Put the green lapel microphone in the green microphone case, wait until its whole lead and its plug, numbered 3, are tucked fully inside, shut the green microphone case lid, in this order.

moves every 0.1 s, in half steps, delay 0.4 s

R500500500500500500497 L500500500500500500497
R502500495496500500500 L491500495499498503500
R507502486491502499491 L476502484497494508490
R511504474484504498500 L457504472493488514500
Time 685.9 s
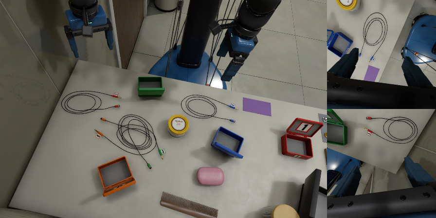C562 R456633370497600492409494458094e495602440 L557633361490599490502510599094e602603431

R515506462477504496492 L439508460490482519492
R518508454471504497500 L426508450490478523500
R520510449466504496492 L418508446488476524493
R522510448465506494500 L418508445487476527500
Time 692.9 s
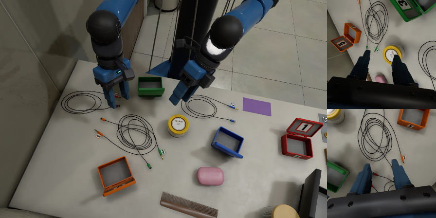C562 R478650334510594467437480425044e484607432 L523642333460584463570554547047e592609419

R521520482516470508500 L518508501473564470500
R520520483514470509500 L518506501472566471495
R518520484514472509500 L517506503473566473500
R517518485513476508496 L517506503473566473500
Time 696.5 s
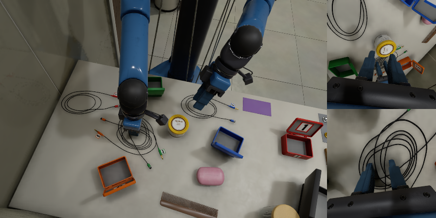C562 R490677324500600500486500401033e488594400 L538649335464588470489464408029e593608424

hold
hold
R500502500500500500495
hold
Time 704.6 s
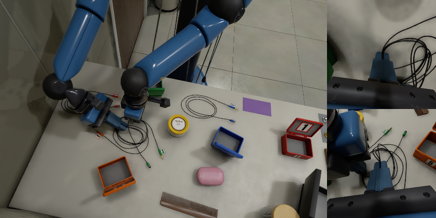C562 R482667320574563477470500405002e464589397 L491677333500600500475500403003e549594381

L521476505
L527478507
L533482511
L538486512
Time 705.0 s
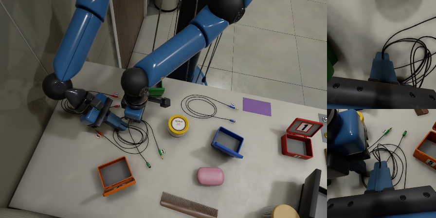C562 R482667320574563477470500405002e464589397 L492677333500600500475500403003e550595382

L541490512500498500500
L544492513
L545492514500498500500
L545494514500496500500
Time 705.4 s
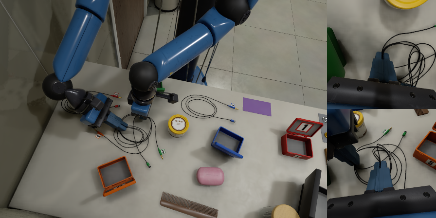C562 R482667320574563477470500405002e464589397 L497672334500600500475500403003e557599386

L547494513500496497500
L545494514500496497500
L541494512500496500500
L537496510
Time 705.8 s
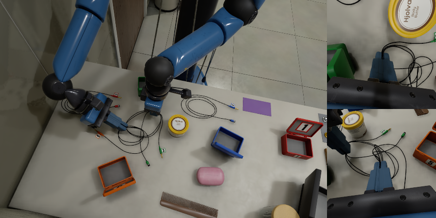C562 R482667320574563477470500405002e464589397 L507670337499600500476500403003e565603392

L522498506500498500500
hold
hold
hold
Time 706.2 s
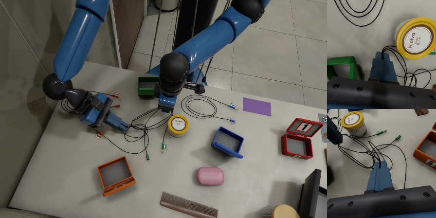C562 R482667320574563477470500405002e464589397 L517669340500600500479500402003e572606397

hold
hold
L514492502497500502500
L531486505494500502500
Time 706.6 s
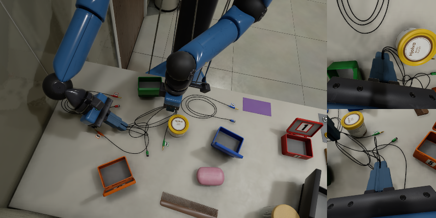C562 R482667320574563477470500405002e464589397 L520668340500600500480500402003e574607399

L539484506492500503500
L539482506494500505500
L541482505494500505500
L541480505492500503500
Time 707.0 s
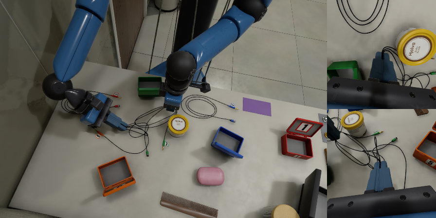C562 R482667320574563477470500405002e464589397 L520668340499600499480499402003e575607400

L540476503491500504500
L538472502489502505500
L538470502486502505500
L537468500485502506500
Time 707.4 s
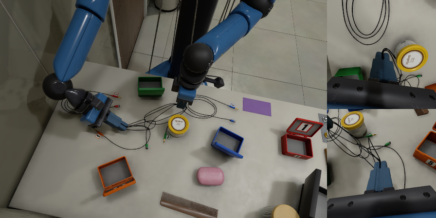C562 R482667320574563477470500405002e464589397 L529664342496600494480493402003e583608407

L536466499486502508500
L533466498488502507500
L530468498488502507500
L526474498489502505500
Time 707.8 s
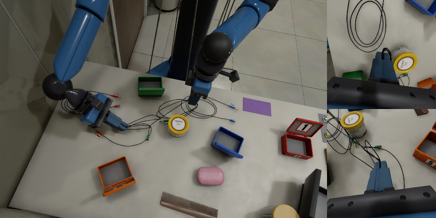C562 R482667320574563477470500405002e464589397 L539657342491598484480483404003e591609417

L514486499494502502500
hold
L500498500
hold
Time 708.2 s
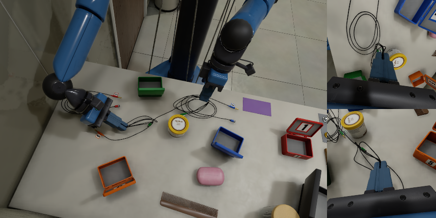C562 R482667320574563477470500405002e464589397 L546650342486596476479473406003e594608423

L500500500
hold
hold
hold
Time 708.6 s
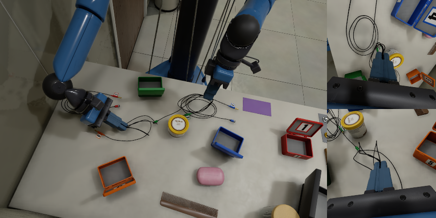C562 R482667320574563477470500405002e464589397 L547648342485595474479471407003e595608426

hold
hold
hold
hold
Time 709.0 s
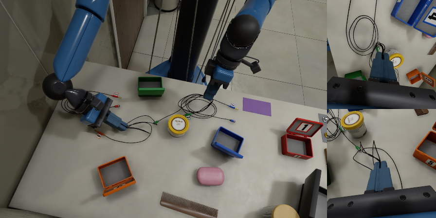C562 R482667320574563477470500405002e464589397 L547649342485595474479471407003e595608426

hold
L499482498494500505500
L498462497488500507500
L496448498484500509500
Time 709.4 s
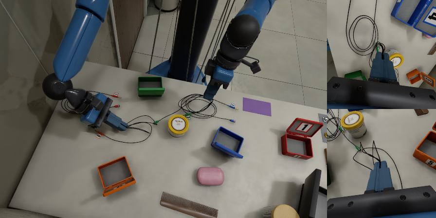C562 R482667320574563477470500405002e464589397 L547649342485595474479471407003e595608426

L493442498481500511500
L489440498481502511500
R500500500501502502500 L484440502483506510500
R502502496503508508500 L478438506483512510500
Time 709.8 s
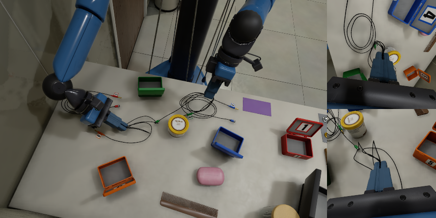C562 R482667320574563477470500405002e464589397 L547644341482593469480466408003e596607427

R506506491505516514500 L471438511484516509505
R509506489506522515500 L471438514486518508500
R509506489507524517500 L469440515488518507500
R507508490507524517500 L472450513490514507500
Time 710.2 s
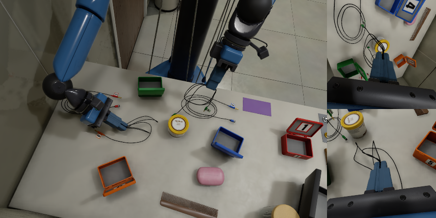C562 R482667320574563477470500405002e465589397 L545631341474586457481452414002e599606431

R506510491507524517500 L479462508492510506500
R507514492509518519500 L488480504495506504500
R506518495510510517500
R508522497510506517500
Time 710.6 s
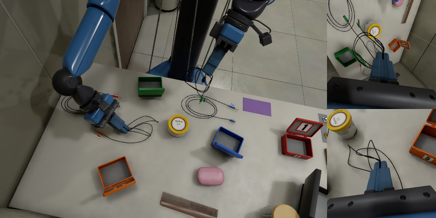C562 R483668317562573470456501410002e471596405 L538617344463580452474442423002e600606431

R507522500509504516500
R504512499506504508500
hold
R498500501
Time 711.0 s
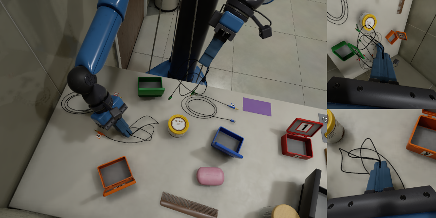C562 R485672316547582468444500417002e476598408 L535612345458576451472438427002e600606430

hold
hold
hold
hold
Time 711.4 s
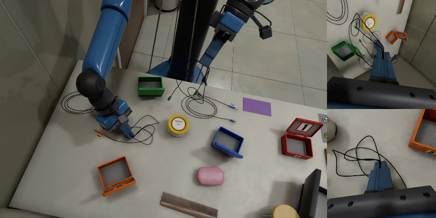C562 R486675316541586471442500419002e477598407 L535612345458577451472438427002e600606431

hold
hold
hold
hold
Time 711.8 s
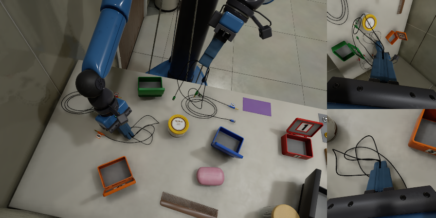C562 R485675316541586471442500419002e477598407 L535612345458577451472438427002e600606431

hold
hold
hold
hold
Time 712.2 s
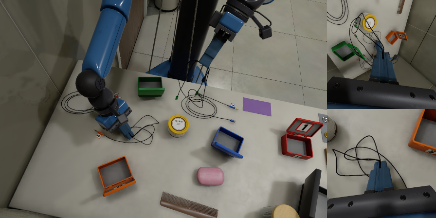C562 R485675316541586471442500419002e477598407 L535612345458577451472438427002e600606431

hold
hold
hold
hold
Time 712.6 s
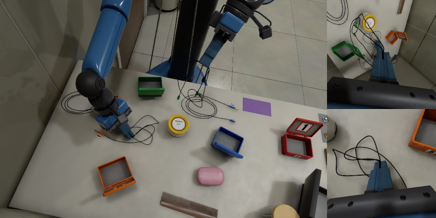C562 R485675316541586471442500419002e477598407 L535612345458577451472438427002e600606431

hold
hold
hold
hold
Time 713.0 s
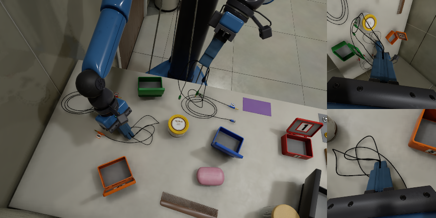C562 R485675316541586471442500419002e477598407 L535612345458577451472438427002e600606431

hold
hold
hold
hold
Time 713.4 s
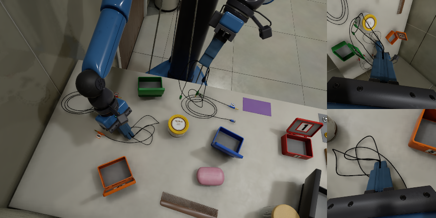C562 R485675316541586471442500419002e477598407 L535612345458577451472438427002e600606431

hold
hold
hold
hold
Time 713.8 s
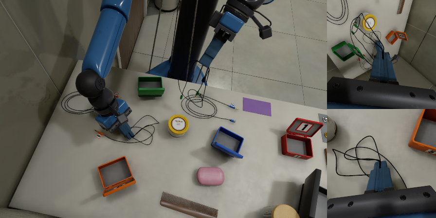C562 R485675316541586471442500419002e477598407 L535612345458577451472438427002e600606431

hold
R500500500500500500515
hold
hold
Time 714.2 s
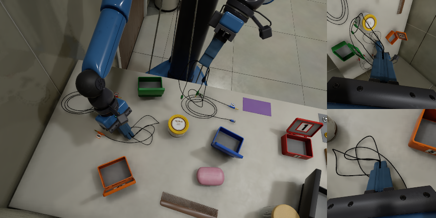C562 R485675316541586471442500419002e477598407 L535612345458577451472438427002e600606431

hold
hold
hold
hold
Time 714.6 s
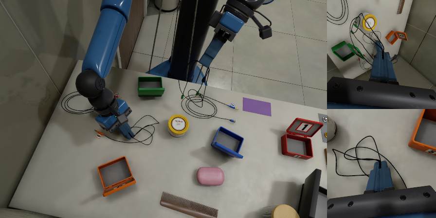C562 R485675316541586471442500419009e477598407 L535612345458577451472438427002e600606431

hold
hold
hold
R494486505
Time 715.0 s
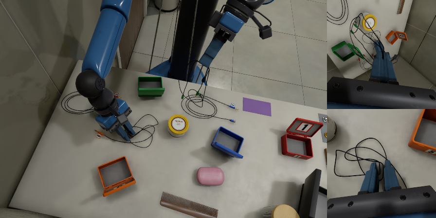C562 R485675316541586471442500419017e477598407 L535612345458577451472438427002e600606431

R489472508
R487466512
R488466514500498500500
R489460513496498495500
